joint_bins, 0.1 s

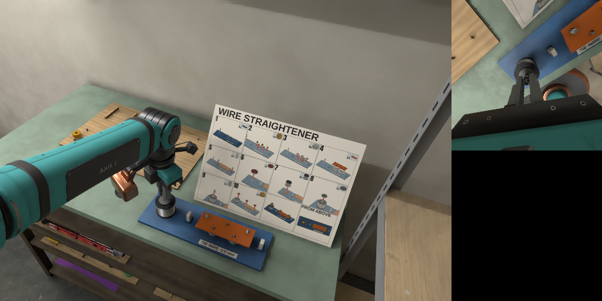R joints 26 -8 114 0 73 -160, 517 -218 95, -1 0 -100, -72 -70 0, 13. Camera -41 -347 763, 74 -4 -67, 1 -100 7

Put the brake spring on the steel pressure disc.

128 128 129 128 127 128 16
